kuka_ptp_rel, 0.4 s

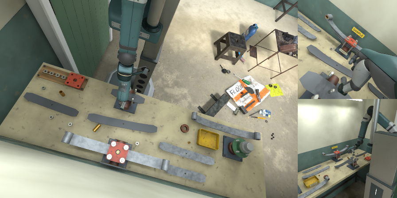R joints -101 45 125 -25 13, -50 467 154, -13 -3 -99, 0 100 -3, 31, tips 15 15 108, 16 79 108, 6 44 74. Torso joints 824. Base. Camera -88 740 866, -9 -41 -91, -95 -24 21

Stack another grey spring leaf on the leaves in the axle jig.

PTP_REL {A1 1.69, A2 11.55, A3 -15.34, A4 2.61, A5 -0.98}
GRIP(31.5)
